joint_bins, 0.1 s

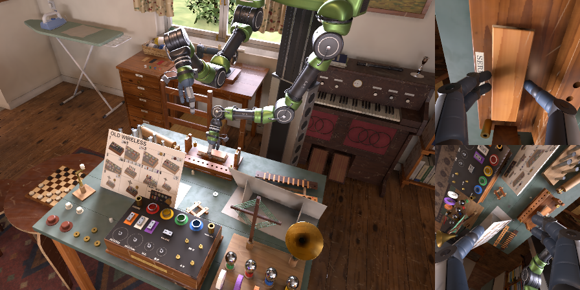R joints -15 55 85 37 -106 150, 655 -3 533, -1 10 -99, -39 -92 -9, 80, tips 0 -49 146, 12 48 147, -12 48 147. L joints -57 12 72 -39 -79 -93, 385 -138 41, 0 0 -100, 91 41 0, 55, tips 0 37 145, 12 -35 146, -12 -35 146. Torso joints 729. Base. Camera 1255 756 1133, -55 -54 -64, -72 69 3

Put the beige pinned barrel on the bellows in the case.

128 128 128 128 128 128 142 128 132 128 128 125 128 128 125 128 128 128 128 128 128 128 116 128 128 128 128 128 128 128 128 128 128 128 128 128
